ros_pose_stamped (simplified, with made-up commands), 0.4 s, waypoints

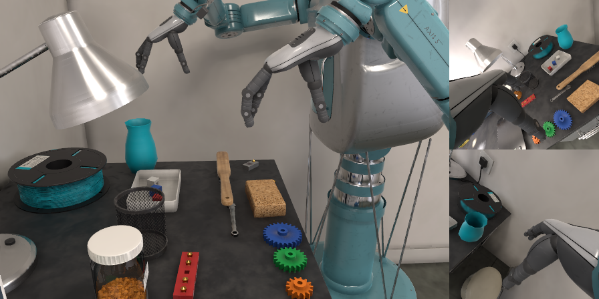R 567 6 223, 0 0 -100, 100 0 0, 96, tips 15 -12 123, 21 106 124, 4 106 125. L 332 460 232, 0 0 -100, -100 0 0, 96, tips 15 12 123, 21 -106 124, 4 -106 125. Camera 457 1041 413, -4 -93 -38, -100 5 0
right_pose: {position: {x: 0.5674, y: 0.0062, z: 0.2233}, orientation: {x: 0.707, y: 0.707, z: 0.000, w: 0.000}}
right_gripper: {position: 0.0960}
right_thumb: {thumb_x: 0.0150, thumb_y: -0.0120, thumb_z: 0.1231}
right_index: {index_x: 0.0212, index_y: 0.1056, index_z: 0.1243}
right_middle: {middle_x: 0.0040, middle_y: 0.1063, middle_z: 0.1253}
left_pose: {position: {x: 0.3321, y: 0.4598, z: 0.2319}, orientation: {x: 0.707, y: -0.708, z: 0.000, w: 0.000}}
left_gripper: {position: 0.0960}
left_thumb: {thumb_x: 0.0151, thumb_y: 0.0120, thumb_z: 0.1231}
left_index: {index_x: 0.0212, index_y: -0.1056, index_z: 0.1242}
left_middle: {middle_x: 0.0040, middle_y: -0.1062, middle_z: 0.1253}

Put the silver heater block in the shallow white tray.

left_gripper: {position: 0.0855}
left_index: {index_x: 0.0172, index_y: -0.1056, index_z: 0.1243}
left_middle: {middle_x: 0.0040, middle_y: -0.0619, middle_z: 0.1103}
